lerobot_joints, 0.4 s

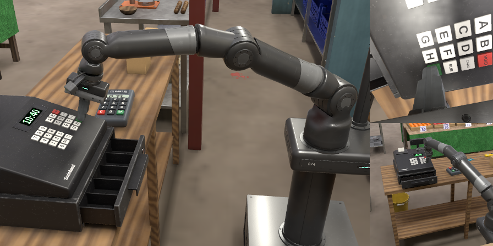R joints 64 56 -16 36 8 74 -72, 331 -778 1027, 1 -28 -96, 0 -96 28, 0. Camera 1358 -370 1620, -86 -9 -50, -10 99 0
{"j1.pos": 63.7, "j2.pos": 55.6, "j3.pos": -15.8, "j4.pos": 35.9, "j5.pos": 8.3, "j6.pos": 73.6, "j7.pos": -72.3, "grip.pos": 0}

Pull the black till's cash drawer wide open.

{"j1.pos": 58.6, "j2.pos": 49.5, "j3.pos": -15.4, "j4.pos": 44.1, "j5.pos": 7.9, "j6.pos": 77.5, "j7.pos": -68.9, "grip.pos": 36}
